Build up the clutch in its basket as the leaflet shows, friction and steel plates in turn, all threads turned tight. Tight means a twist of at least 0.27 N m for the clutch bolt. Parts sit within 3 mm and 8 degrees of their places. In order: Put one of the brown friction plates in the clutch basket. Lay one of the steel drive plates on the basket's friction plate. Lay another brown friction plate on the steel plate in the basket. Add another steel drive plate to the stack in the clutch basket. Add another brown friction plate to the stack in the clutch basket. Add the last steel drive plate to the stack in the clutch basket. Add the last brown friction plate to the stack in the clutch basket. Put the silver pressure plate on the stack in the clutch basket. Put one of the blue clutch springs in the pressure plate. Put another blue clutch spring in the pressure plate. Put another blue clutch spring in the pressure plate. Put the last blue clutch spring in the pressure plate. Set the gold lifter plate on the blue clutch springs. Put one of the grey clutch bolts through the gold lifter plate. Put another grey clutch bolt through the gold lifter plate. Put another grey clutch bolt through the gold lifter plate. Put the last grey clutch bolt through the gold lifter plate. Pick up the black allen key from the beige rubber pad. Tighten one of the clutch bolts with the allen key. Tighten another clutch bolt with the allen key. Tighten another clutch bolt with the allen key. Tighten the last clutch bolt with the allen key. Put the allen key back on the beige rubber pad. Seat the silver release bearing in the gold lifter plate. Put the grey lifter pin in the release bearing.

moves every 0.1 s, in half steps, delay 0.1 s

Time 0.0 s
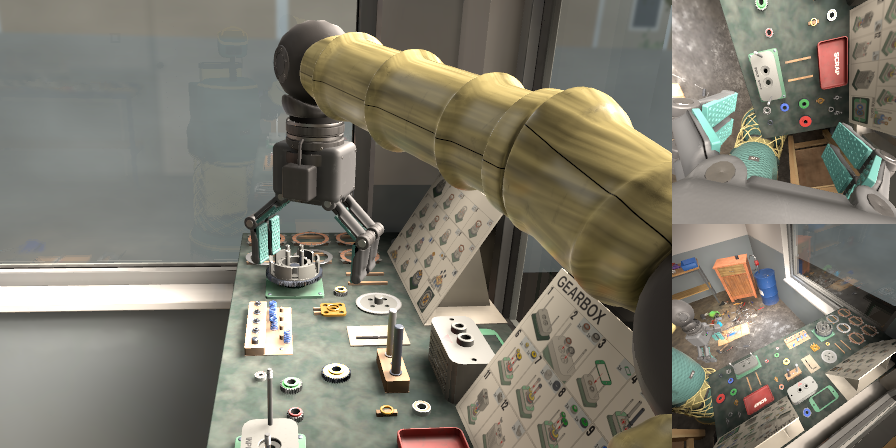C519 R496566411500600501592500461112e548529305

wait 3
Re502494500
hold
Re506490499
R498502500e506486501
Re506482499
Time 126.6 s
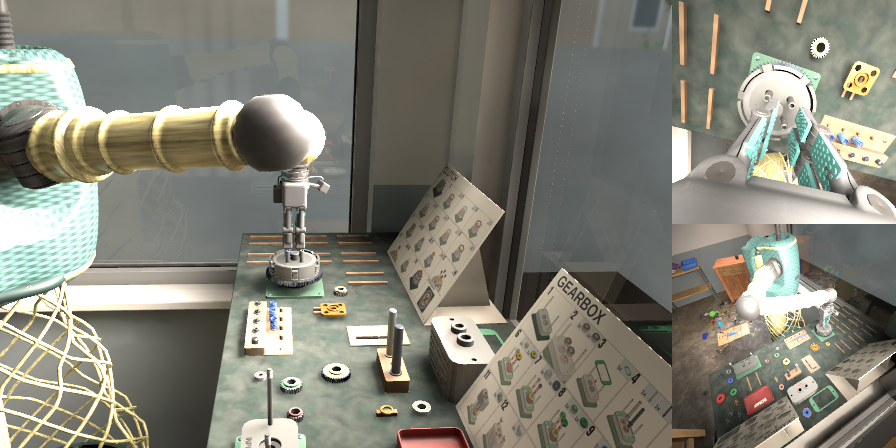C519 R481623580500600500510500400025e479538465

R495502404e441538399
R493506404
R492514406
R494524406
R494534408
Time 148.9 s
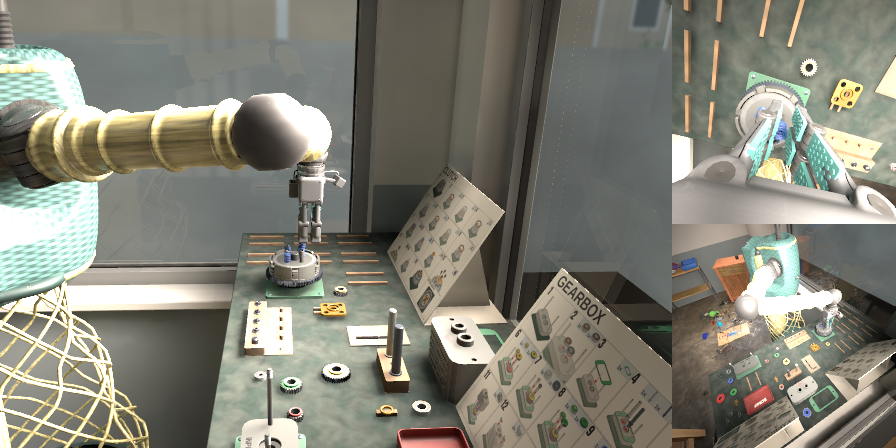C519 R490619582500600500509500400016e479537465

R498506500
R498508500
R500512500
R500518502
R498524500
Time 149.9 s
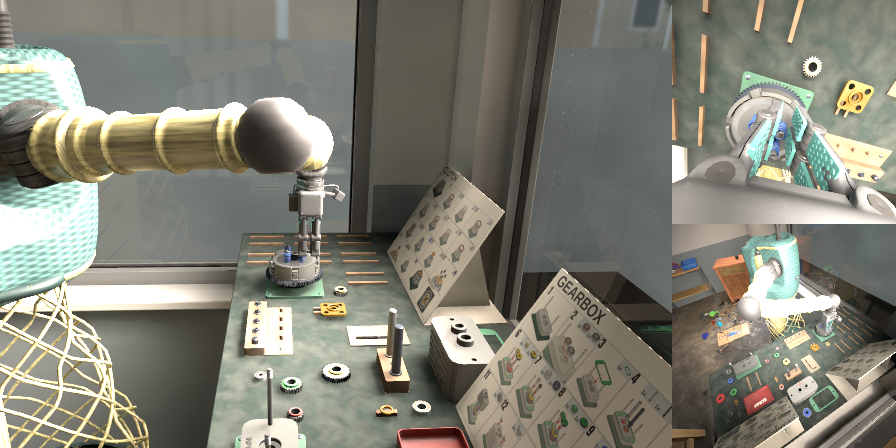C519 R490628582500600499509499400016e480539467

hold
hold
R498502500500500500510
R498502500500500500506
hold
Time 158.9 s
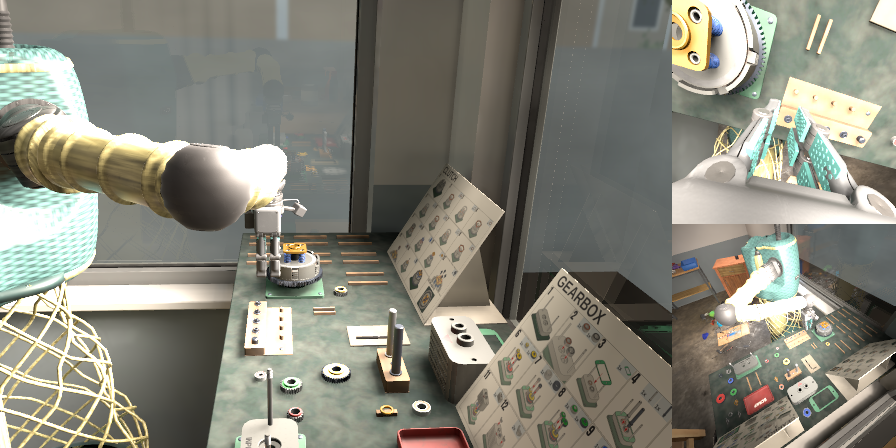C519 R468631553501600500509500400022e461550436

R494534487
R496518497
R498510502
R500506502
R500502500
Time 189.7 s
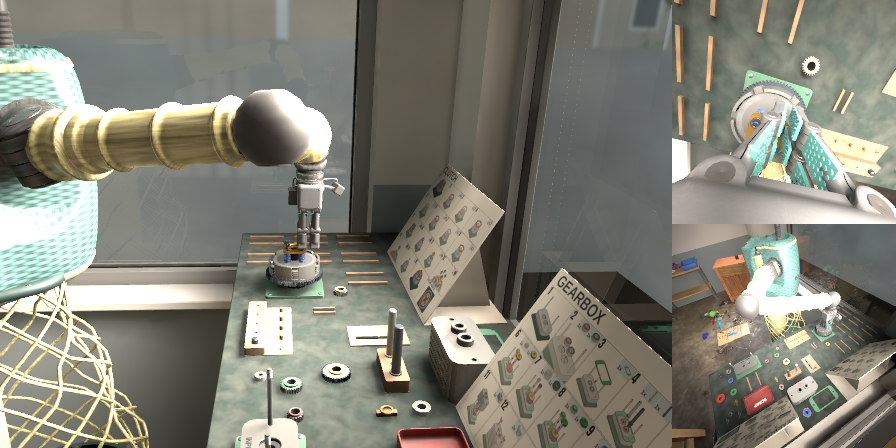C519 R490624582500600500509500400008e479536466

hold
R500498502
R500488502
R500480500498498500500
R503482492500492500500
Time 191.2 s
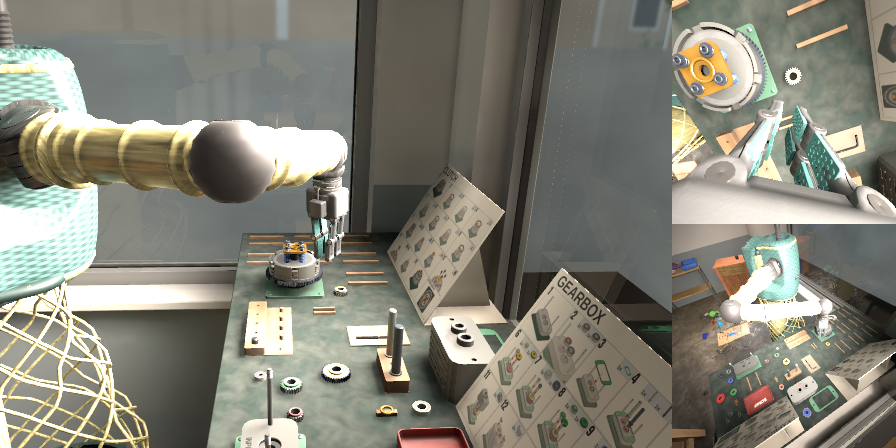C519 R502622562503600507589500454016e467545444

R526518453506428499500
R528518455506426499500
R528518453506426501500
R528520453506428501500
R528520453506428501500
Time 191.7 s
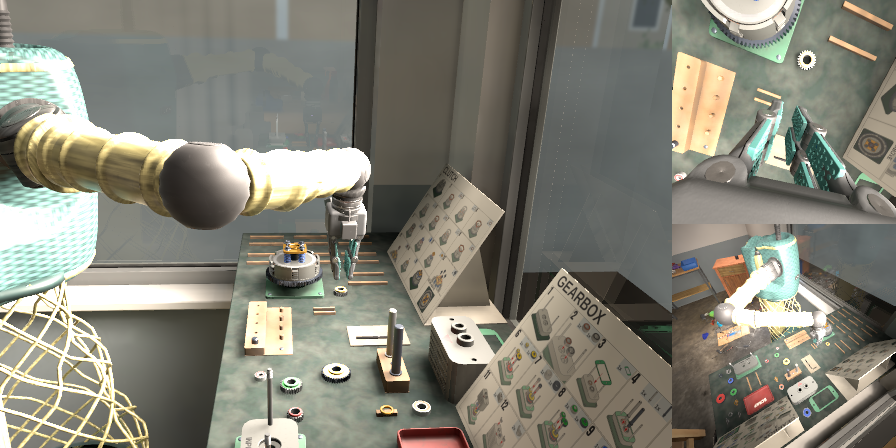C519 R510627549497599513598501522016e460550435

R528518453506426503500
R526518453505426505500e498510498
R526520453503426504500e504512503
R526520453503426504500
R528518453503426504500
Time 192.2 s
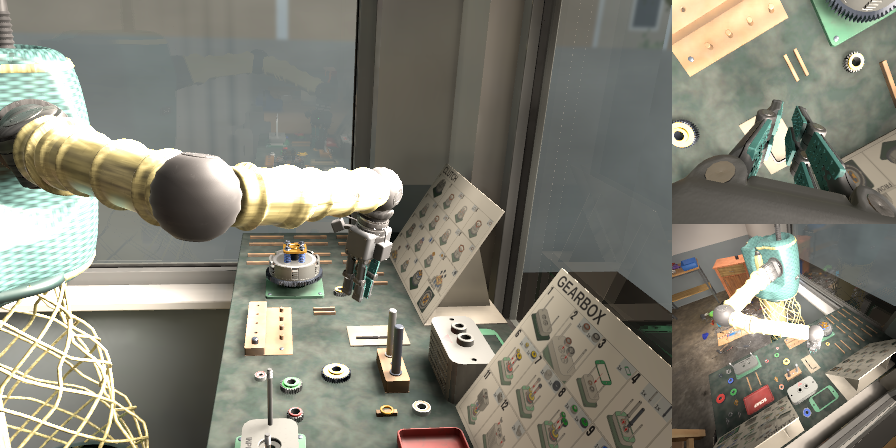C519 R518633536484598511560500580016e458553433

R528518455501428504500
R524524459499434504500
R519528466499444504500
R511524481500468502500
R503518492
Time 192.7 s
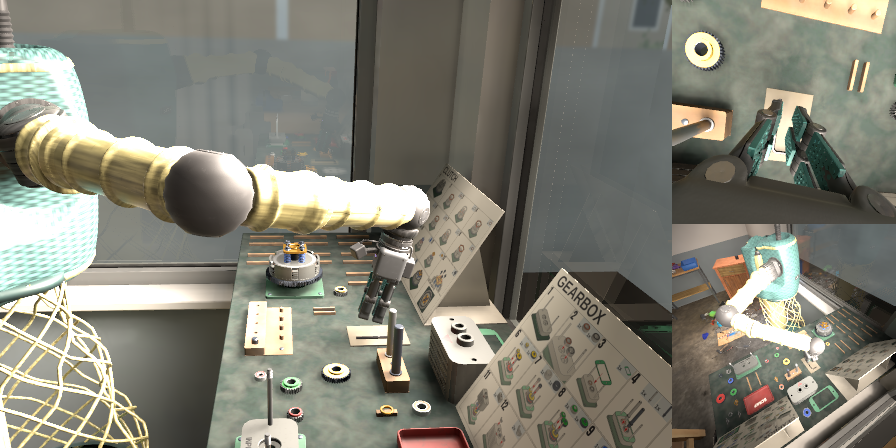C519 R526640524476597500500500600016e462553437

R498512500
R498508502
R500504502
hold
hold
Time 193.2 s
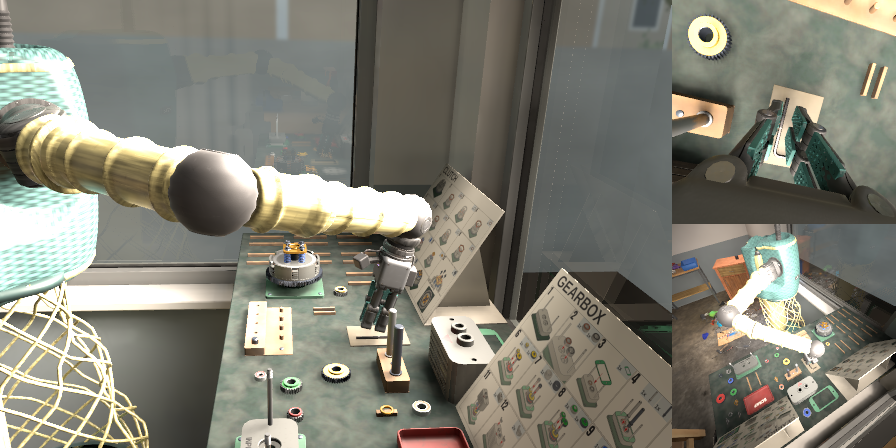C519 R526643523476597499496500600016e462553438

hold
R500506502500498500497
R502512502500496500500
R504520501500496500500
R506524501500496500500
R504520503
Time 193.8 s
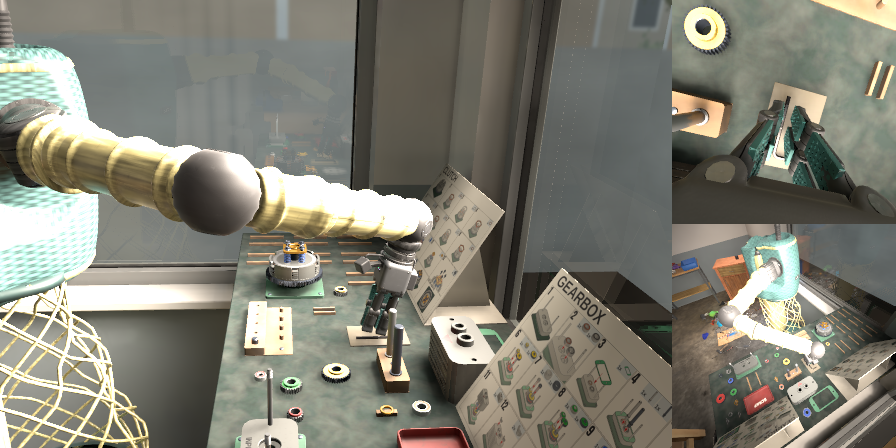C519 R527646523476597498493500600013e463553439

R500512502500498498500
R498506502
R498506500
hold
R498506500500500502494
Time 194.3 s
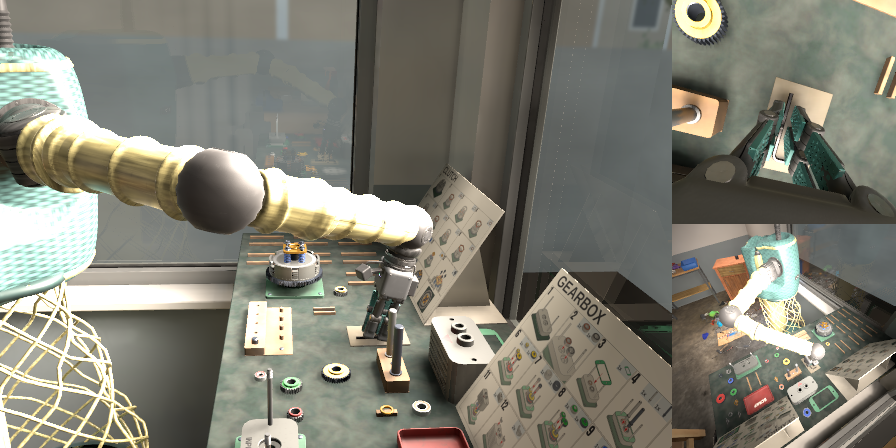C519 R528649523477597498492500600013e464553440

R498506500500500502494
R498506500500500500494
hold
hold
hold
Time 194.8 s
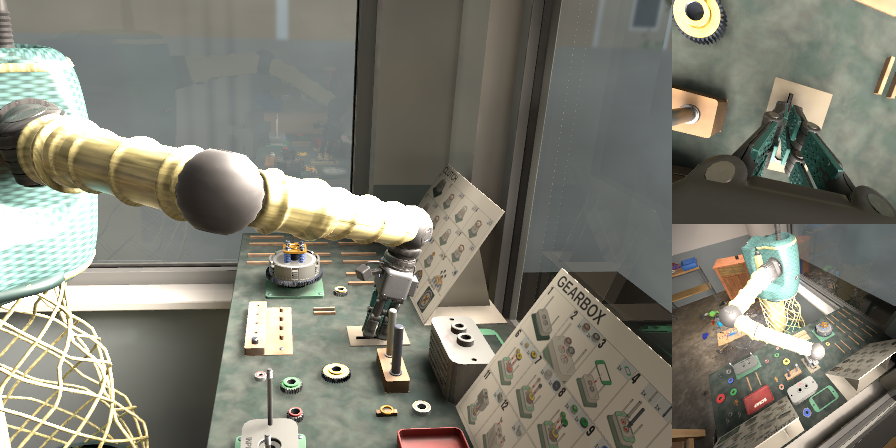C519 R528649523477597498492500600005e464553440

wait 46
R498494500
R496482501
R490474511
R482470526
R470464546
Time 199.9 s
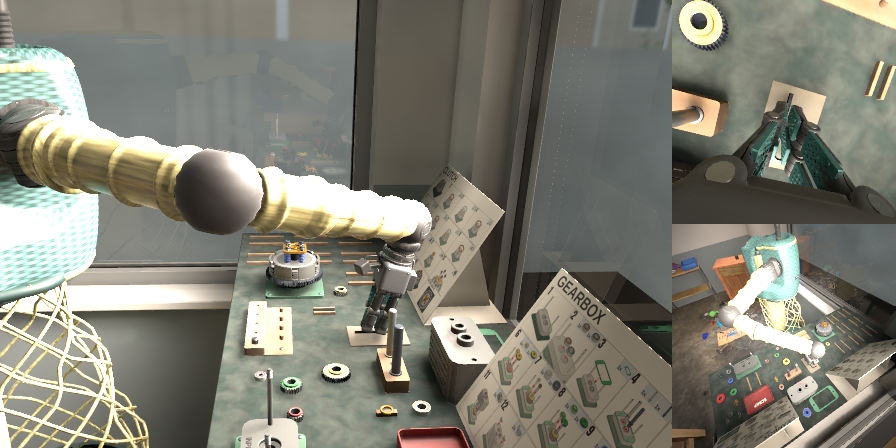C519 R526645524476597498492500600005e464553440

R457458565e509492511
R452452574e512490516
R449452576e515488520
R449452578
R449452576
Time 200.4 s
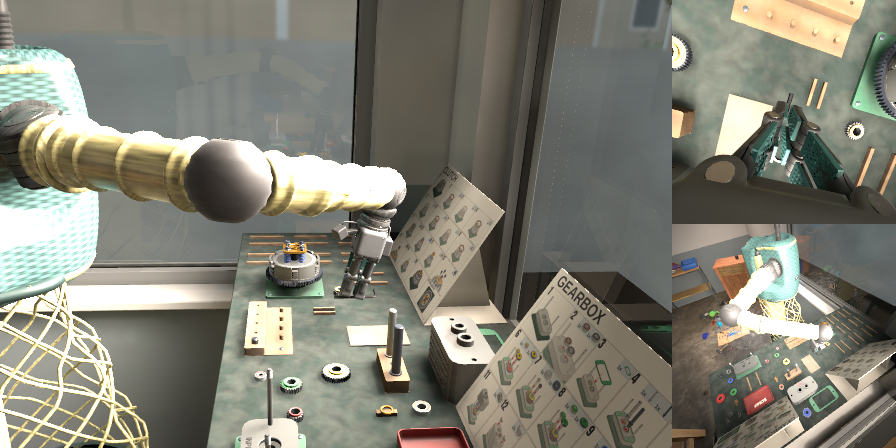C519 R514633543477597498492500600005e466549443

R450452574
R450454572500498502500
R449458576e525482538
R447464582
R444478583
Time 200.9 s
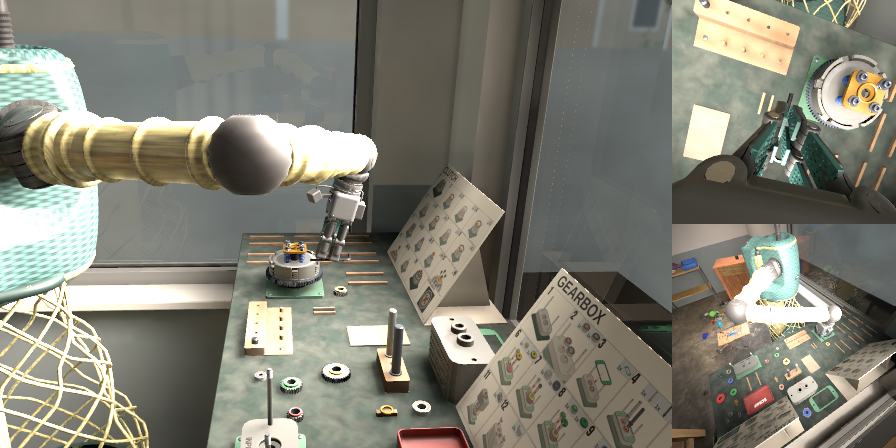C519 R500621564477597497491501600005e473543453

R444490585502500500500
R442498585
R442500585e532488565
R444500583
R447506578
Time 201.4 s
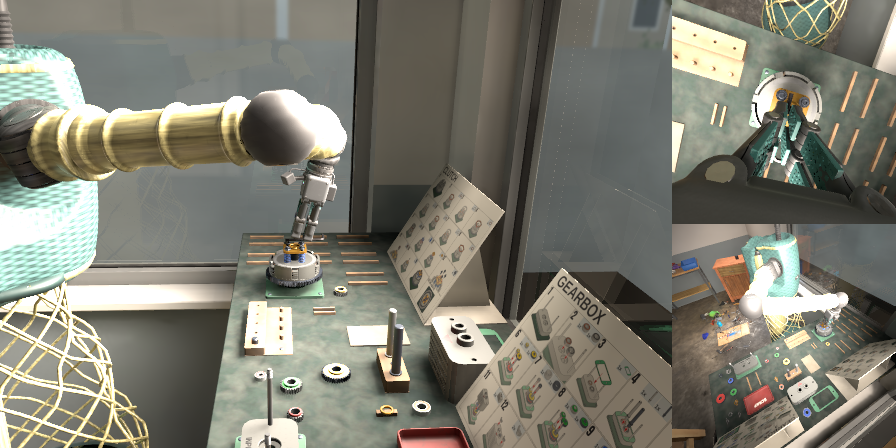C519 R484619587477597497491500600005e481537470

R460520561
R472536541
R487534520e511516524
R497524506
R500514500
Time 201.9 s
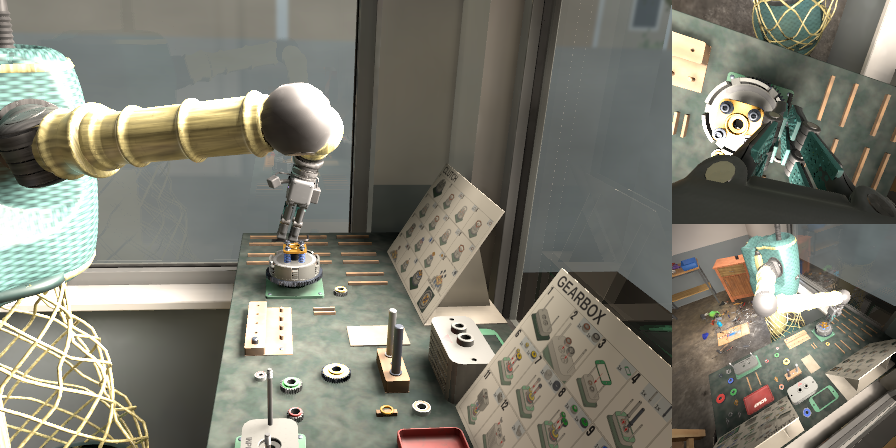C519 R476626599476597498491500600005e487536485

R498508500500500498500
R498504502
hold
hold
hold
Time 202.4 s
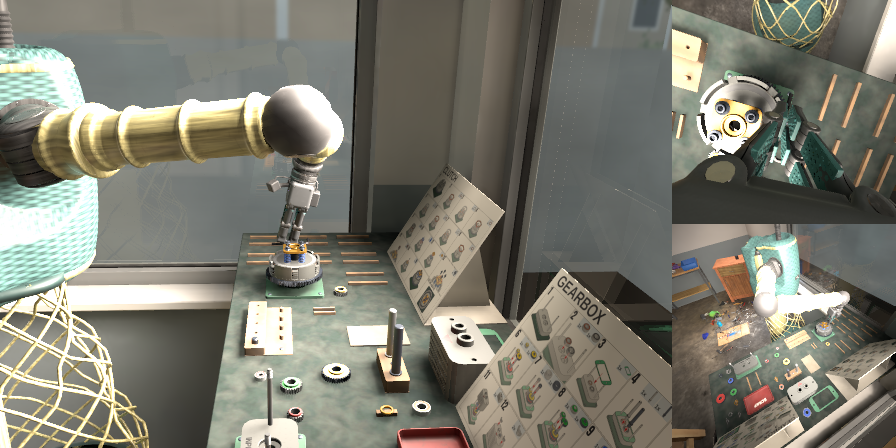C519 R476628599477597498491500600005e488537485

hold
R500506500
R502512500
R502514500
R502512500
R500508500
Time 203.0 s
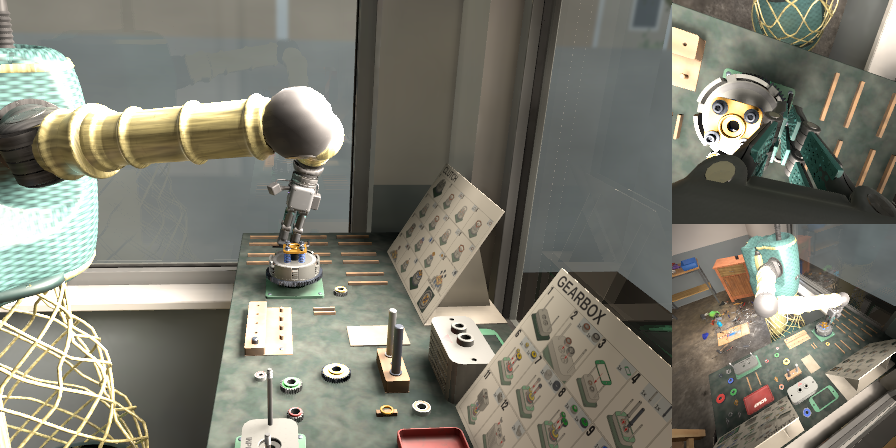C519 R477630599477597498491500600005e488538485

R500502500502498500507
hold
R500500502500500500500
hold
hold
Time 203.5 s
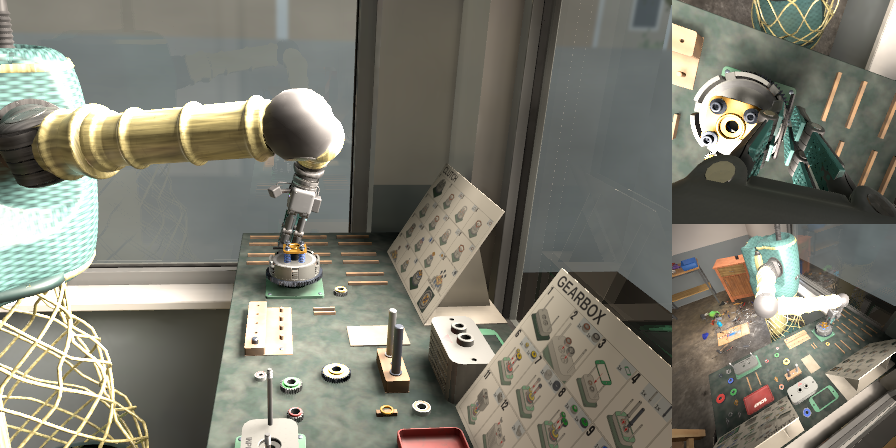C519 R477631599477597498490499600013e488538486

R504500501501500492500
R510502501502500482500
R514502504501500476500e498490498
R516500504501500474500e499494504
R512502504501502478500
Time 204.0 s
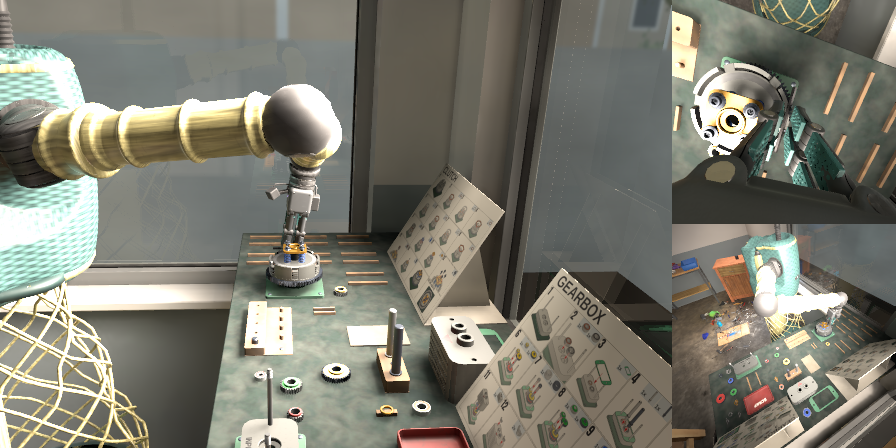C519 R479631599488599499490500600013e488537486

R508504503502502486500
R504504501501500494500
R502502500
hold
R500502502500500498487
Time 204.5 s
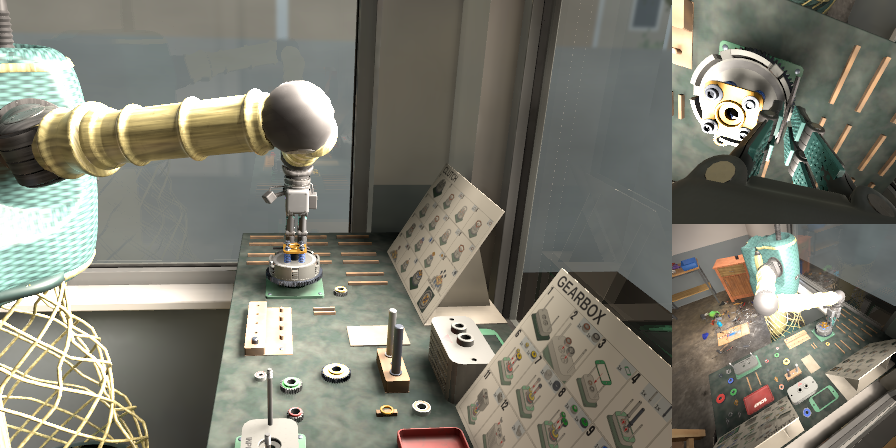C519 R481632600499600500491500600013e488536486

hold
hold
R500500500
R500500500
hold
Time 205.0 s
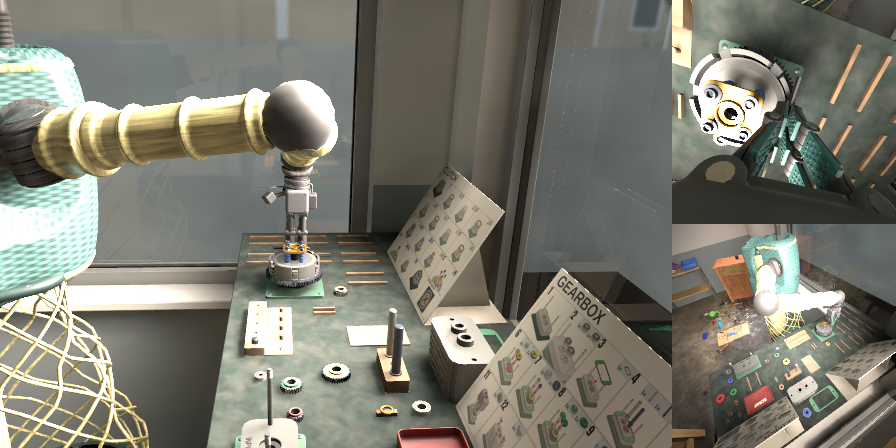C519 R481632600500600500491500600004e488535486

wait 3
R500502500
hold
hold
R500490500
R500476500
R500458500
R498444500
R498440502e491478489
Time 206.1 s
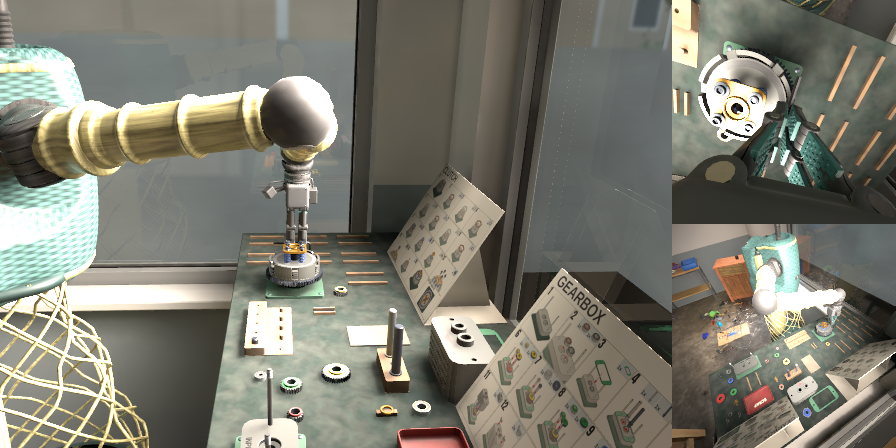C519 R482627600500600501491499600004e487533485

R498444500e493488493
R495458493
R488474484
R472490468
R463498457
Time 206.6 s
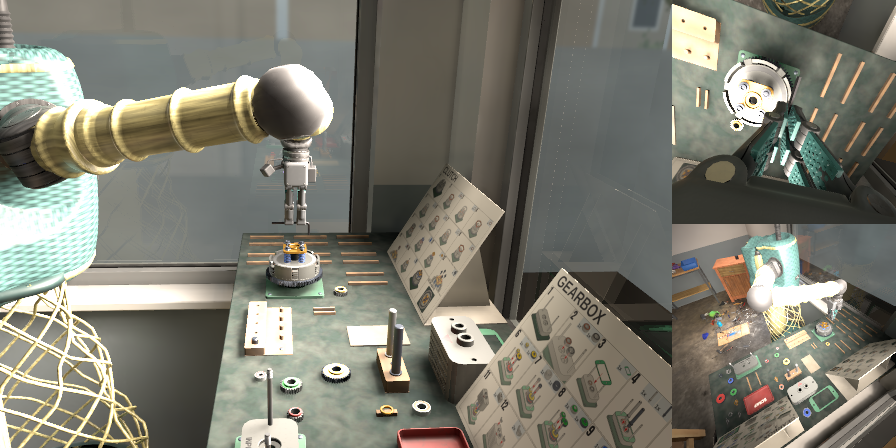C519 R480614598500600500491500600004e484529480

R471502464
R483500478
R491500491498500502500
R493500495
hold
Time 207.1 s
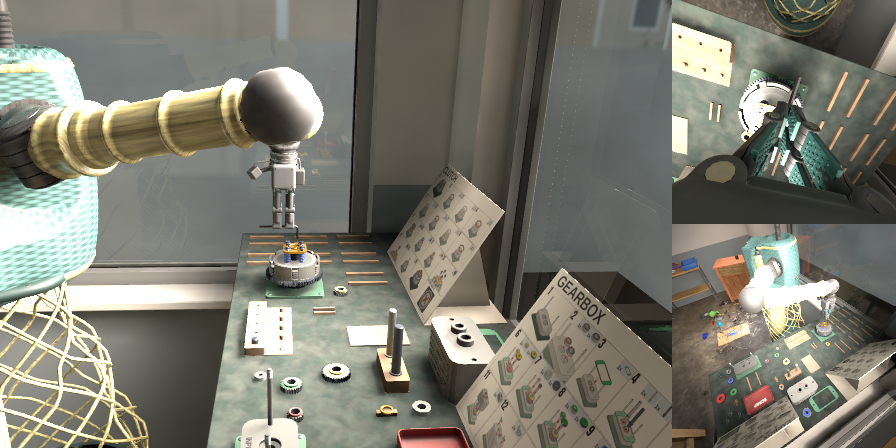C519 R474614590500600500491500600004e481529473

hold
R500500500
hold
hold
hold
R512500504494500499500
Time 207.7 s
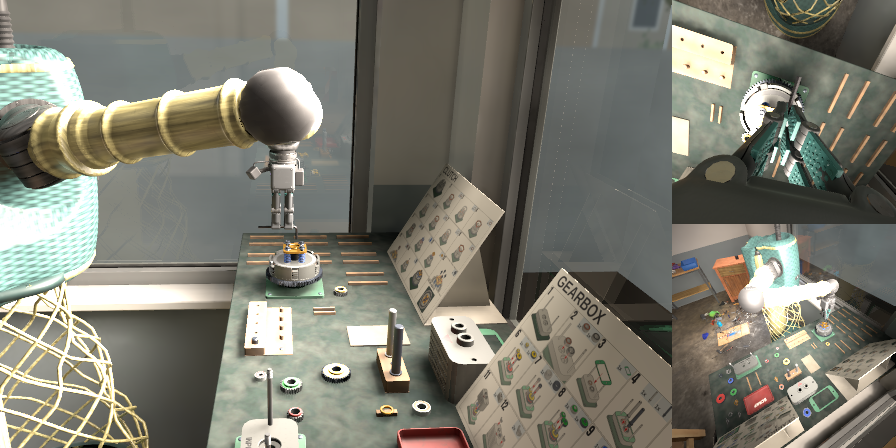C519 R473614589500600500491500600004e481529472

R522502505490500501500e511498526
R516502504492500501500
R506502503
hold
R498500500
